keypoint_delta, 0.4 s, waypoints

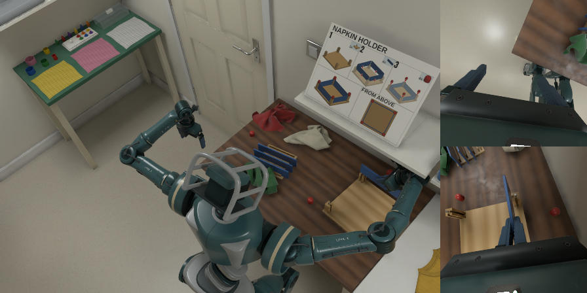R 457 1478 913, -39 79 48, 77 0 63, 5. L -328 1411 1158, -1 100 0, 81 0 -59, 110. Base. Camera 2369, -11 78 61, 99 14 0

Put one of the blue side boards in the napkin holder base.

R514501493504501502496501496 L499500500502499500502500500 B500500500
